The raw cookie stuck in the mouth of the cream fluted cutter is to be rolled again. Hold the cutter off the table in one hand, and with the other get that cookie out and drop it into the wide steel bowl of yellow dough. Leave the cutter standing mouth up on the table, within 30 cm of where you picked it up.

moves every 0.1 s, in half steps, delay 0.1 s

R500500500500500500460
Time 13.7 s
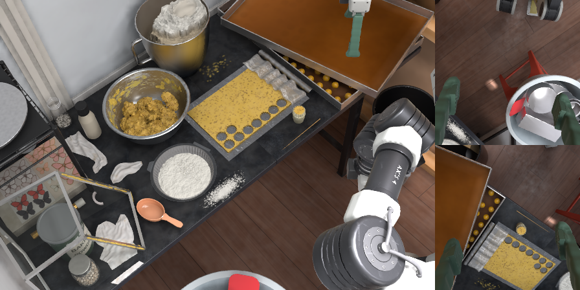C557 R566772509500600500491500400124e639676510 L558787396500600500490500400124e536694329

R498502500500496500460
R494506499500492502460e499514514
R480516498499476508460e497534534
R464530497501454512464e492540539
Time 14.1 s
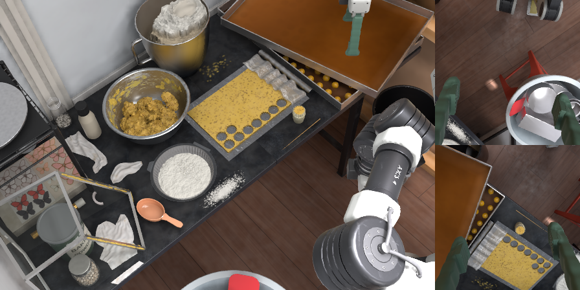C557 R565773509498600500496500400099e639677511 L558787396500600500490500400124e536695329

R450544497504434516500e487536535
R438552494506422521500e485536535
R434554492510418523500
R434554492514416525500
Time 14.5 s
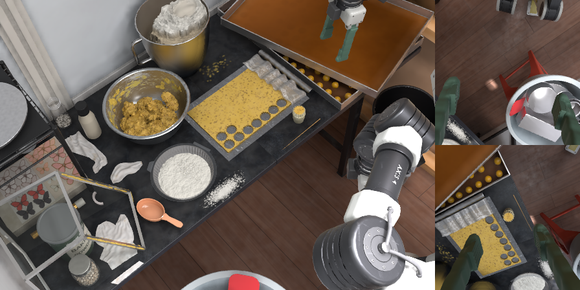C557 R553783508486599499546506411070e636685519 L558787396500600500490500400124e536694329

R436556494516416526500
R438556494520418526500
R448554495524420526500
R462552496528422525500
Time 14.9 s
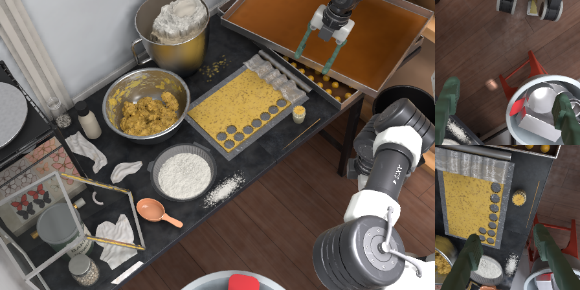C557 R539795506469595497586527458070e631695527 L558787396500600500490500400124e536694329

R478550498530426525500e515552528
R490548499530430525500e528550523
R496546500532434523500
R500544500534440521500
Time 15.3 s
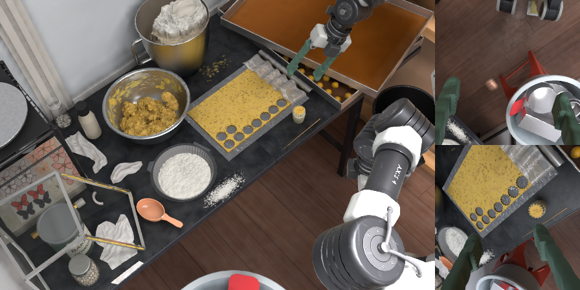C557 R535806506454589496587546516070e634706533 L558787396500600500490500400124e536694329

R502542500534442521500
R504540500532446519500
R508538499532450519500
R510536499534452519500
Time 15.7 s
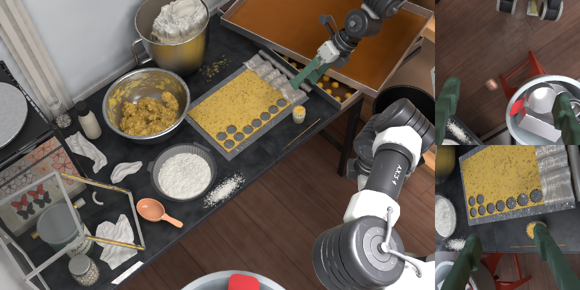C557 R536816506441581495559547566070e641714535 L558787396500600500490500400124e536694329

R512536499535454517500
R514536499535456517500e506506501
R514534499537458518500e502508502
R516534500537460518500
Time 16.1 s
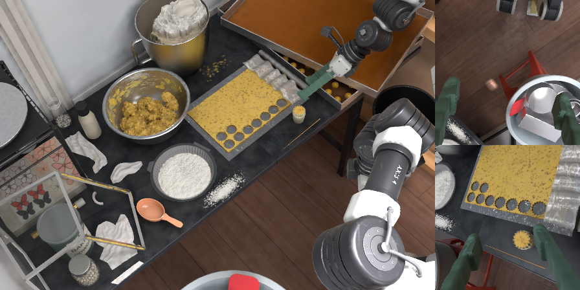C557 R538823506433574495531534589070e642715535 L558787396500600500490500400124e536694329

R516536498537460518500
R516538498537462518500
R516538498533468515500
R516534500525478512500
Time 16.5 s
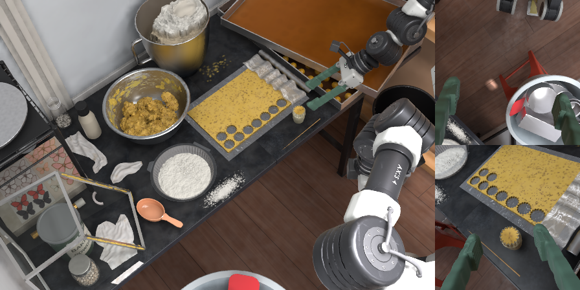C557 R542831505426567494501509600070e642721537 L558787396500600500490500400124e536694329

R510524499513488507500
R504512498506494503500
hold
hold
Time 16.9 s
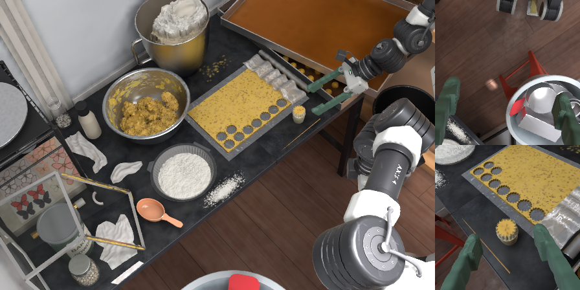C557 R544836505424564494492500600070e641726539 L558787396500600500490500400124e536694329

R494504495
R489512493
R479528492
R469544493
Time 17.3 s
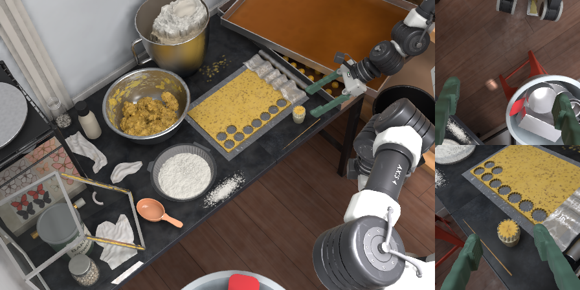C557 R541839503424564494492500600070e639731540 L558787396500600500490500400124e536694329

R464552495
R466550497
R476536498
R488518499
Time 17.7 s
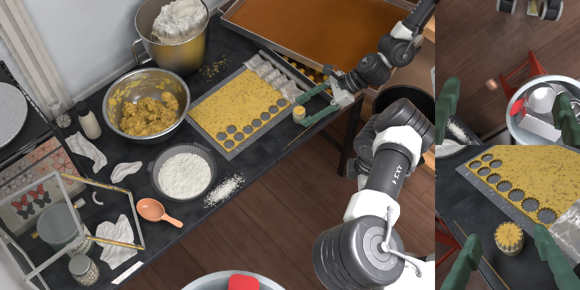C557 R534848503424564494492500600070e635741541 L558787396500600500490500400124e536694329

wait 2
R500500500
hold
R500500500500500500462
R500500500
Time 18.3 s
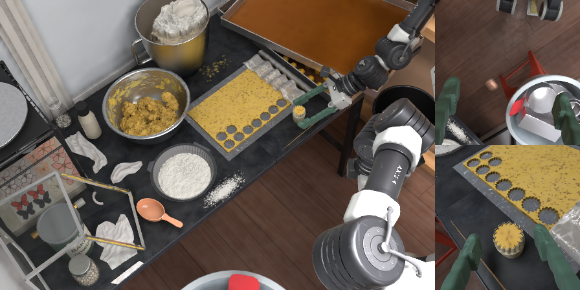C557 R533850503424564494492500600070e634744542 L558787396500600500490500400124e536694329

hold
hold
hold
hold
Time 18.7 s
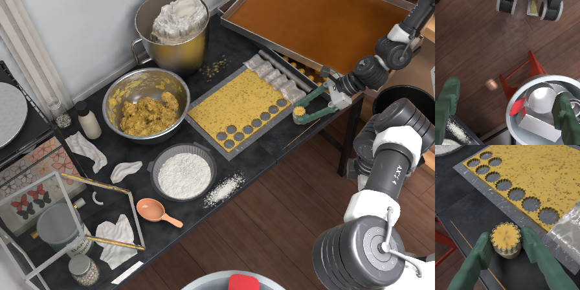C557 R533850503424564494492500600037e634744542 L558787396500600500490500400124e536694329

hold
R500500500500500500495
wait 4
R500494500 L496500500502496500460
R500484500 L490502499508492501460e498494480
R500464500 L478506500518480504460
R498446498 L466510497528466505500
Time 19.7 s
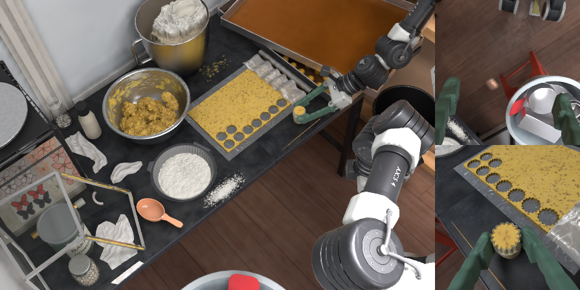C557 R533848503424564494492500600036e635743541 L557787396500600502493502400124e535694326

R495438485498500500500 L456512496538456502460
R489438471494500501500 L448512497544450498468
R477446446484500502500 L446512497547448496500
R467456423471500505500 L446512499547450492500
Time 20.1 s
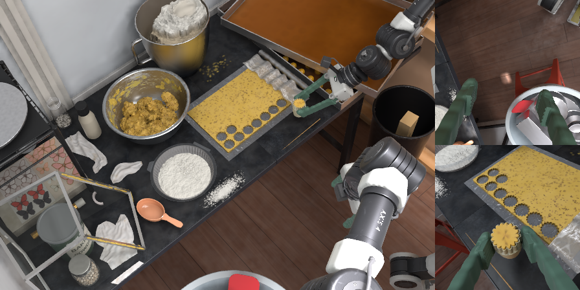C557 R532835500423564493492502600036e638734541 L548790396493596528524528407074e526702308

R461460406457502506500 L448512499549454489500
R458460396447500507500 L446512499550456485500
R456458391443498505500 L446512497550458479500e495606385
R456458393442496502500 L448510497550460477500
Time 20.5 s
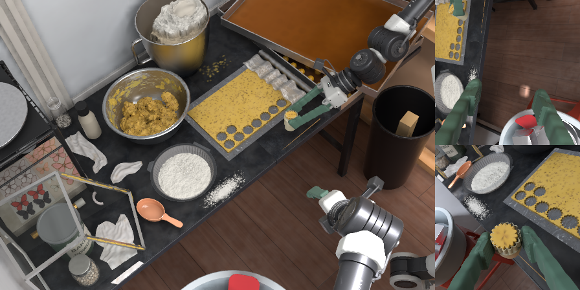C557 R524826480421556476493531595036e635740541 L536792396486581557558553438070e520722284

R459460398444496501500 L448510497553464475500
R461460400446494499500 L450510497553468473500
R461460400446492495500 L448510495551472471500
R461462402448490493500e451572489 L450508495551474471500
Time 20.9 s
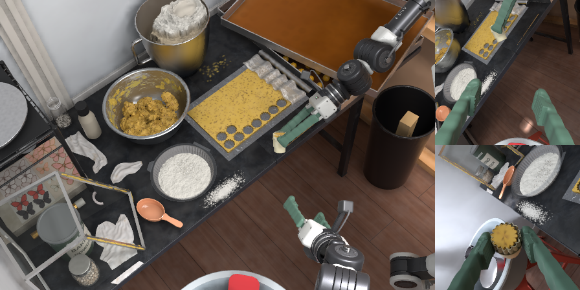C557 R515817457422540452490568573036e627755542 L524795395481558579581555480070e525749260

R463460404449488491500e445570485 L450508495551478469500
R463460402449488489500e440574478 L450508495553482467500
R461460400449486487500e435578470 L448508495556486465500
R461458398449482485500e429578461 L448506495556490463500
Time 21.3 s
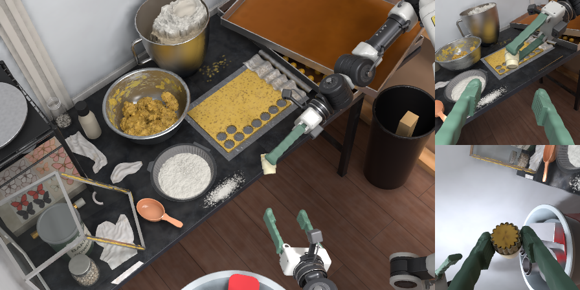C557 R506808435429522433491591540036e615771538 L513797394477531592593534513070e538774246

R464462408455482486500e434568460 L458506496549494469500
R471470425463484488500e441556460 L470504497536496477500
R482480452475490492500 L482500500523498488500
R492490477488496495500 L494498501511500495500
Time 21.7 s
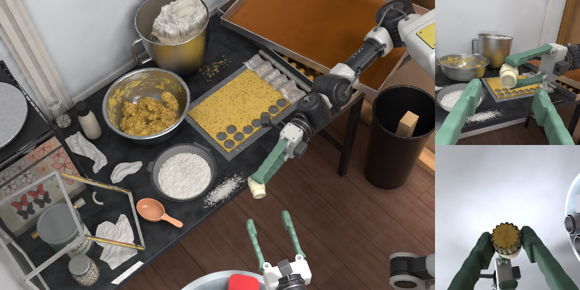C557 R498800415440503420498600505036e600786529 L504799392475504597597503525070e547789244

R499496494 L500498502
R500500498
R500502500500500500500
hold
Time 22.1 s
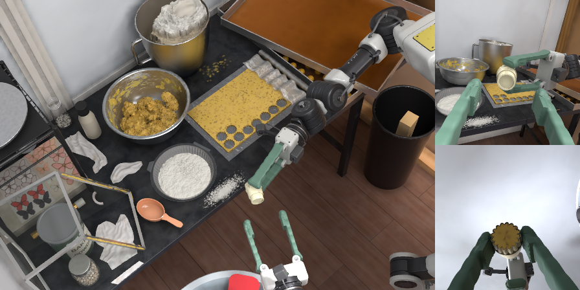C557 R497798412442500419500600500036e598788527 L503798393475500597597500525070e547791245

L500500500
hold
hold
L498500504
L495500514
